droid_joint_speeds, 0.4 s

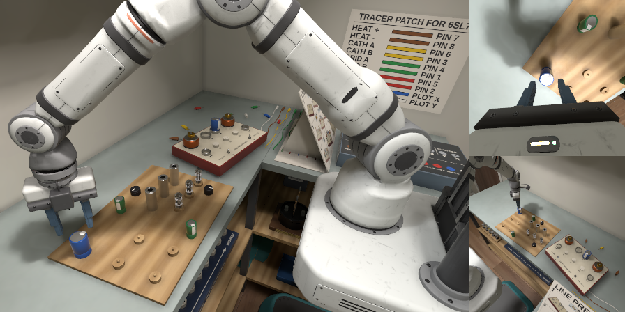R joints -27 47 85 0 48 69, 611 281 94, 0 0 -100, -67 -74 0, 45. Torso joints 521. Base. Camera 174 556 537, 29 -80 -52, -93 -37 6

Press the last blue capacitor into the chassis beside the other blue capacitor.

[0.00, 0.10, 0.00, 0.00, -0.10, 0.00, 0.59, 0.000, 0.000, 0.000, 0.000]
